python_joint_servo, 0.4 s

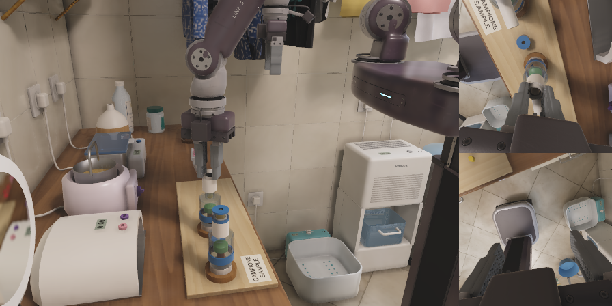R joints 11 2 17 126 0 34 -11, 329 -242 1120, 0 0 -100, 0 -100 0, 94. L joints -13 43 28 75 0 34 84, 497 86 954, 0 1 -100, 94 -34 -1, 21. Torso joints 827. Camera 475 720 1236, -3 -93 -36, -100 3 1
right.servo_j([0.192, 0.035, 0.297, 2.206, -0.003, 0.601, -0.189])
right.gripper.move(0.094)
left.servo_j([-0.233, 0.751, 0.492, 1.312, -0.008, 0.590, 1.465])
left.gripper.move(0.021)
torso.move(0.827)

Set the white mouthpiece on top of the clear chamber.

left.servo_j([-0.235, 0.766, 0.497, 1.304, -0.009, 0.578, 1.467])
left.gripper.move(0.011)
